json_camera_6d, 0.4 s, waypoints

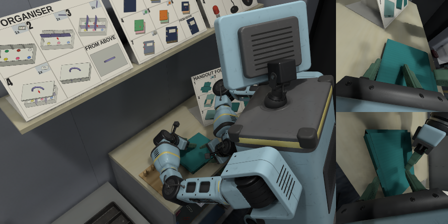R 192 209 1323, -40 28 87, -53 -85 2, 70. L 115 164 1413, 67 16 72, 65 33 -68, 60. Base. Camera 1063, -6 -77 -63
{"right": {"position": [0.192, 0.209, 1.323], "rotation": [-0.746, 0.457, -0.484, -0.533, -0.846, 0.023], "gripper": 0.070}, "left": {"position": [0.115, 0.164, 1.413], "rotation": [0.349, -0.929, -0.120, 0.651, 0.333, -0.682], "gripper": 0.060}, "base": [0.000, 0.000, 0.000]}

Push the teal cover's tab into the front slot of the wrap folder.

{"right": {"position": [0.211, 0.205, 1.338], "rotation": [-0.747, 0.453, -0.486, -0.604, -0.768, 0.213], "gripper": 0.070}, "left": {"position": [0.117, 0.172, 1.416], "rotation": [0.365, -0.924, -0.112, 0.651, 0.339, -0.679], "gripper": 0.060}, "base": [0.000, 0.000, 0.000]}
